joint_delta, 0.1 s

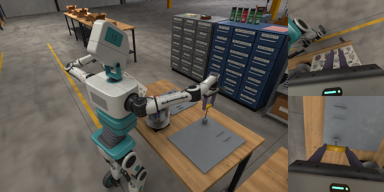R joints 98 38 -108 44 -76 86 -71, 603 -413 965, 0 1 -100, -97 25 1, 79. L joints 80 93 -49 132 -68 112 -160, 263 375 1082, 0 0 -100, 40 92 0, 19. Torso joints 385. Base. Camera -476 -783 1789, 59 58 -56, 68 -74 -5

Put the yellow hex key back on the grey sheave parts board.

R495500500500500495500489 B500500500
